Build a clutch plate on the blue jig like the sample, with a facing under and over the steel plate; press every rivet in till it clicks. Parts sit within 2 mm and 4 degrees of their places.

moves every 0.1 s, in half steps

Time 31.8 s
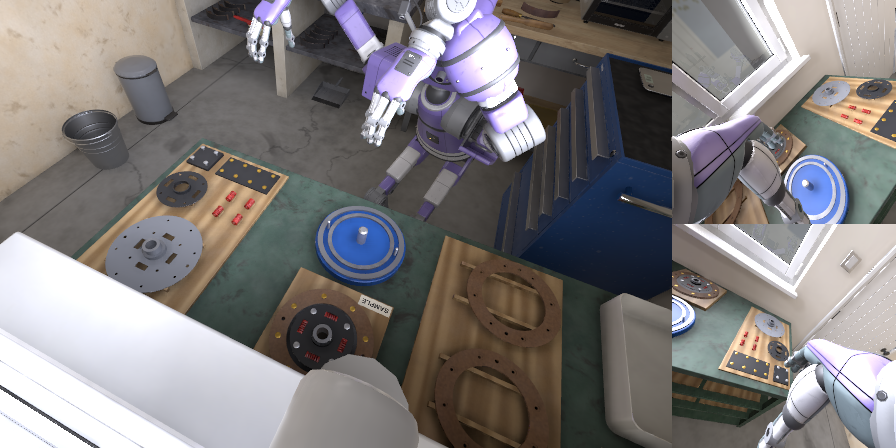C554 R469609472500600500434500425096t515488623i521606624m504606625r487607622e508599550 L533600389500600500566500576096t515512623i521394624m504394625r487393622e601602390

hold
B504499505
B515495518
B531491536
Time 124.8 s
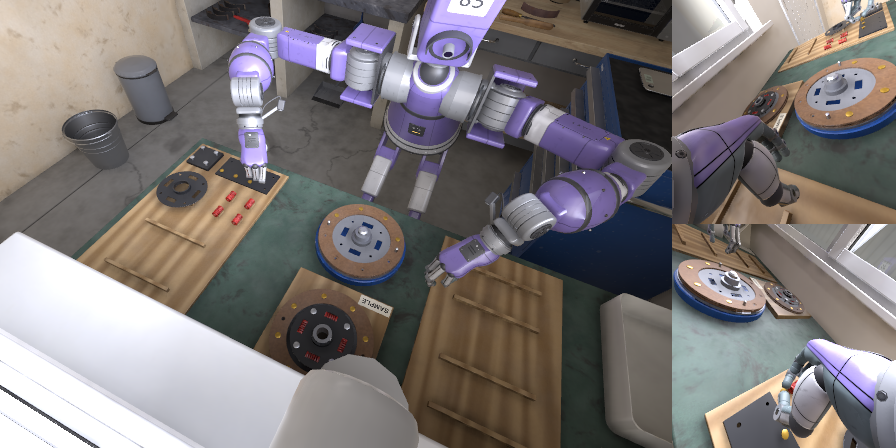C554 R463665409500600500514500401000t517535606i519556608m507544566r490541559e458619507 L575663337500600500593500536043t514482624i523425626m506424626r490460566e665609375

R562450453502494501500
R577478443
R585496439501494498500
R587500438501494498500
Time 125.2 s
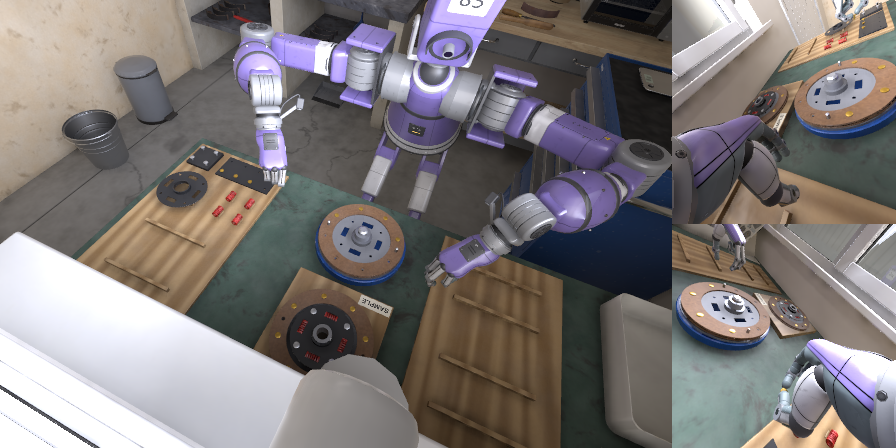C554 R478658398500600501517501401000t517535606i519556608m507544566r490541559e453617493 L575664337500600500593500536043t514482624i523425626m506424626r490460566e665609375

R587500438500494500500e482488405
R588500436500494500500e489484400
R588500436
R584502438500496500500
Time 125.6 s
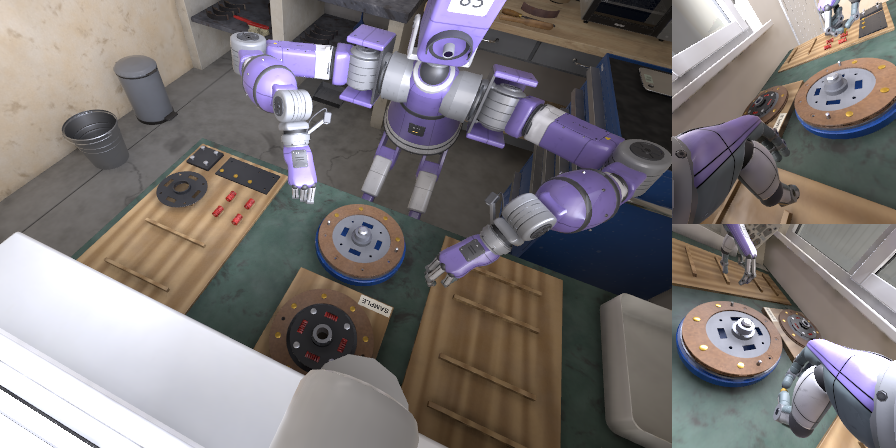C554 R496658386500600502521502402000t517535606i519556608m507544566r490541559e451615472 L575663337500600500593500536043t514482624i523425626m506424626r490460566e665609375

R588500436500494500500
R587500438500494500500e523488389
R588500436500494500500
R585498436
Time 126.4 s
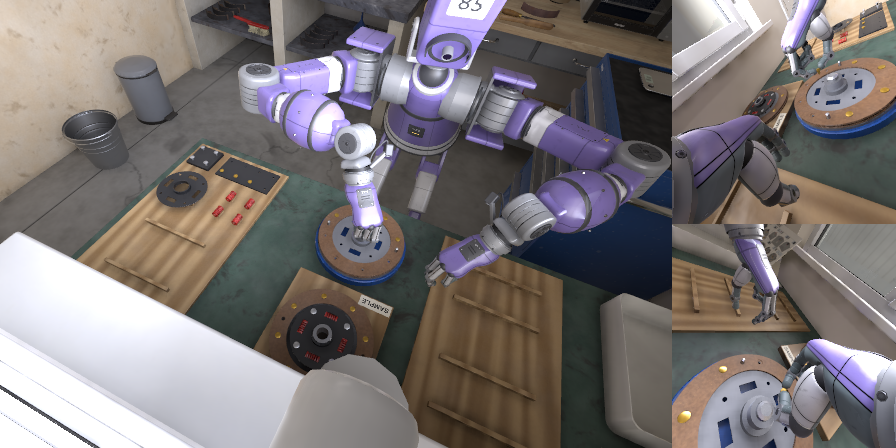C554 R532658359499600503528503404000t517535606i519556608m507544566r490541559e466612428 L575663337500600500593500536043t514482624i523425626m506424626r490460566e665609375

R577514445498494499500e558502431
R557534459500494500500
R535536472
R518540486
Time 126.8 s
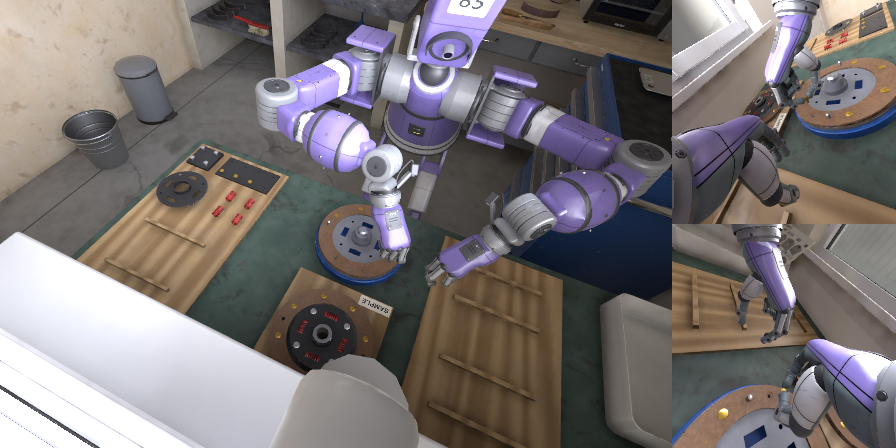C554 R545663350499600503532503405000t517535606i519556608m507544566r490541559e476614416 L575663337500600500593500536043t514482624i523425626m506424626r490460566e665609375

R507534495
R500526500
R499518502
R498512499
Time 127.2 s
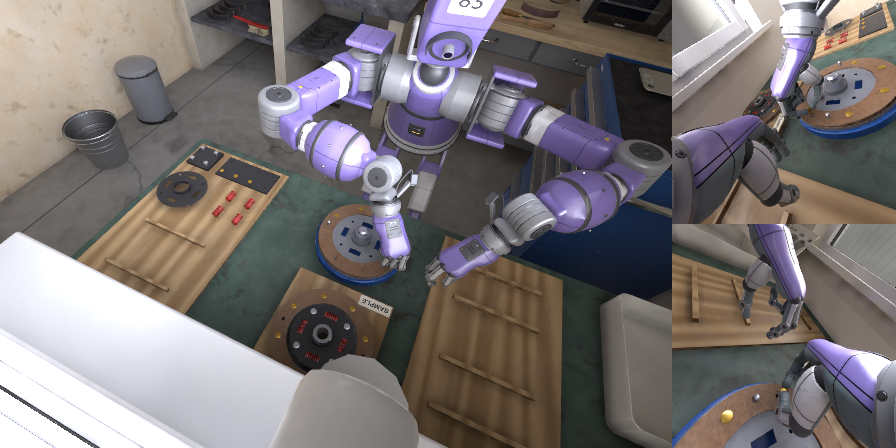C554 R546669350499600503532503405000t517535606i519556608m507544566r490541559e477617416 L575663337500600500593500536043t514482624i523425626m506424626r490460566e665609375

R500508500
R500504500
hold
hold
R500502500
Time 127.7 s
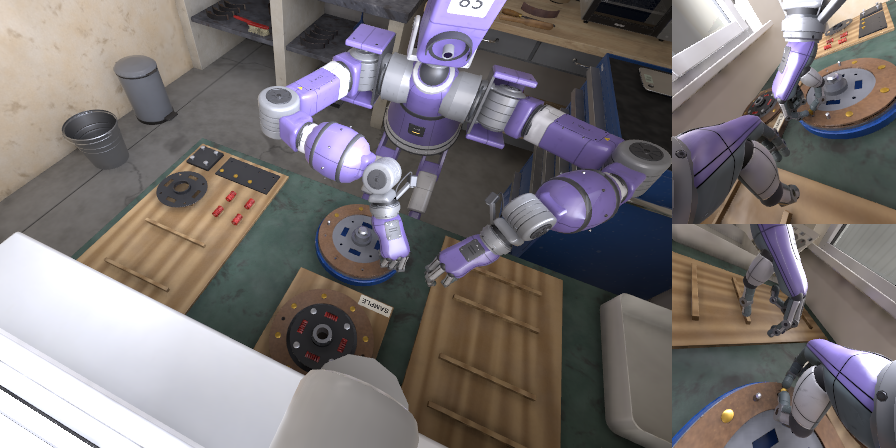C554 R546670350499600503532503405000t517535606i519556608m507544566r490541559e477618416 L575664337500600500593500536043t514482624i523425626m506424626r490460566e665609375

R500504500
R502508501
R502508501
R500508500
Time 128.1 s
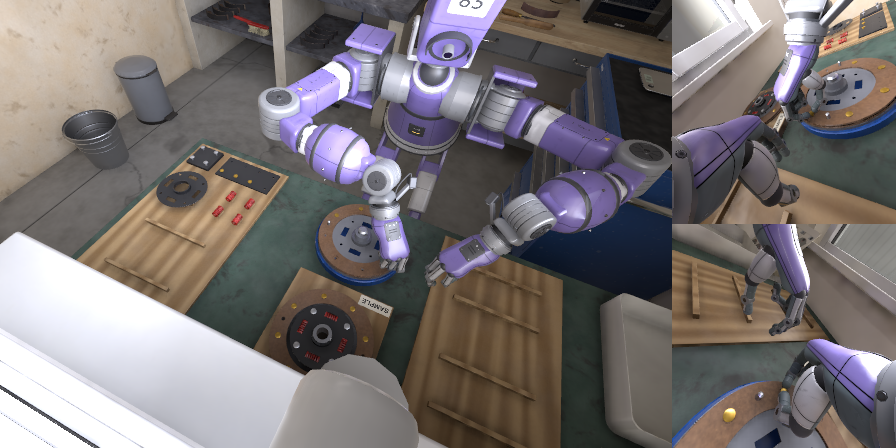C554 R546671350499600503532503405000t517535606i519556608m507544566r490541559e477619416 L575663337500600500593500536043t514482624i523425626m506424626r490460566e665609375

R500506500
R500504500
hold
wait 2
Rt501502499i501498499
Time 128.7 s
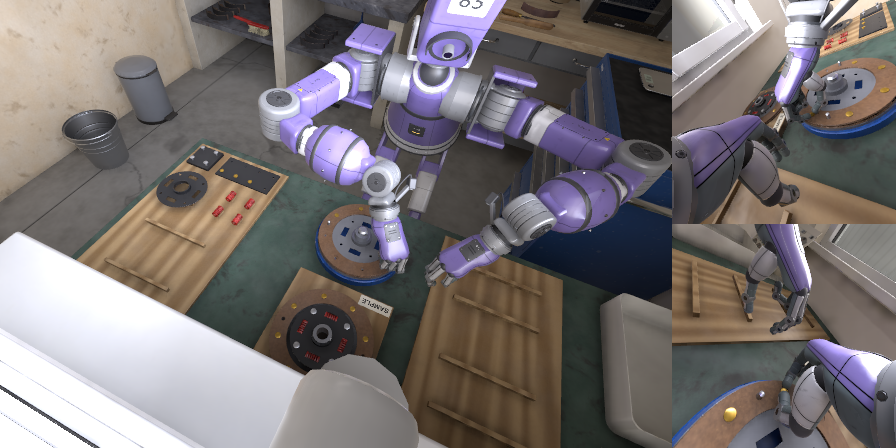C554 R546672350499600503532503405000t517535606i519556608m507544566r490541559e477619416 L575663337500600500593500536043t514482624i523425626m506424626r490460566e665609375

Rt500499500i500499500
Ri500501500
Rt500498500i500502500
Rt500497500i500503500
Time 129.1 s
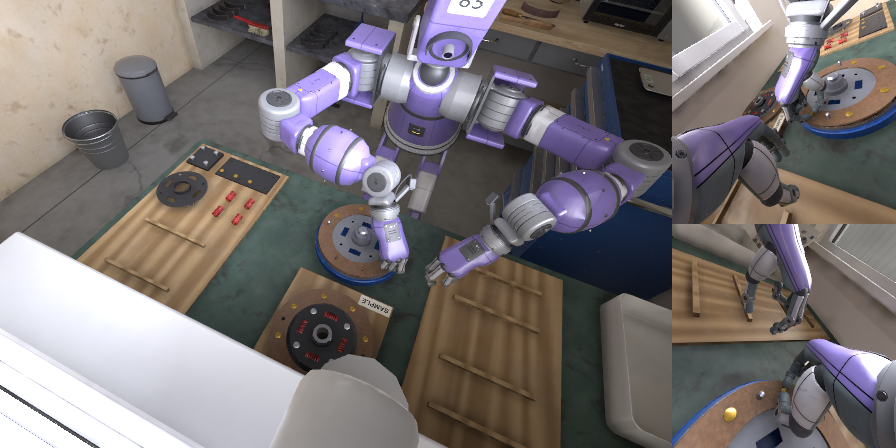C554 R546672350499600503532503405002t517534606i519557608m507544566r490541559e477619416 L575663337500600500593500536043t514482624i523425626m506424626r490460566e665609375

Rt500496500i499506500m500500501r500500501
Rt500496500i499507500m500499504r500499504
Rm500499505r500499505
Rt500499500m499500505r500499505
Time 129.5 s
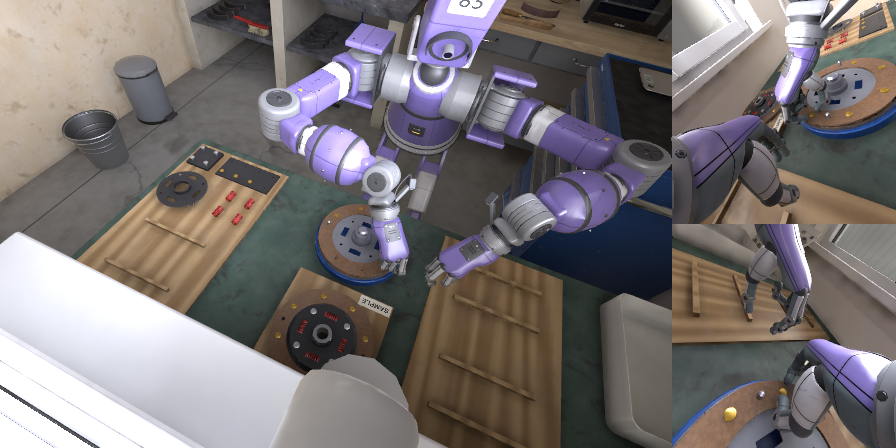C554 R546672350499600503532503405009t517529606i518564608m507543570r490540563e477619416 L575663337500600500593500536043t514482624i523425626m506424626r490460566e665609375

Rm499500504
R500494500
R500486500
R499474502
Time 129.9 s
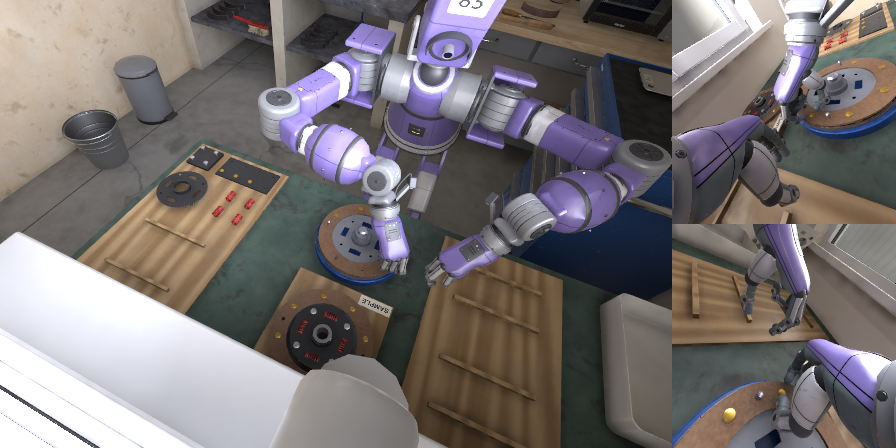C554 R546671350499600503532503405010t517529606i518565608m506543573r490540565e477618416 L575663337500600500593500536043t514482624i523425626m506424626r490460566e665609375

R495462503m500500501e495474506
R480458514e480472520
R455456530e463472539
R432470547e442486563
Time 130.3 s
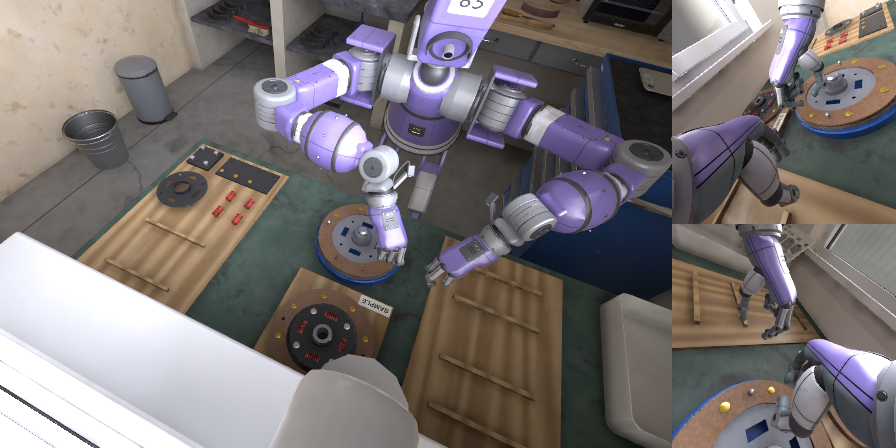C554 R541663353499600503532503405010t517529606i518565608m506543574r490540566e473614420 L575664337500600500593500536043t514482624i523425626m506424626r490460566e665609375

R414480558498502499500e433496582
R408500566500504500500e435504592
R405500566500506500500e440500602
R404502567502506501500
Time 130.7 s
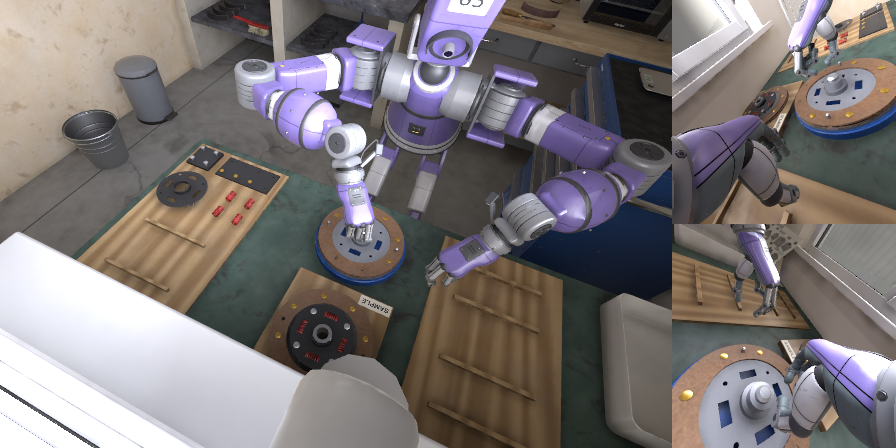C554 R523660365499600501529501404010t517529606i518565608m506543574r490540566e460613438 L575663337500600500593500536043t514482624i523425626m506424626r490460566e665609375

R404500567500506500500
R405502566
R405500563500504500500
R405500563502506501500
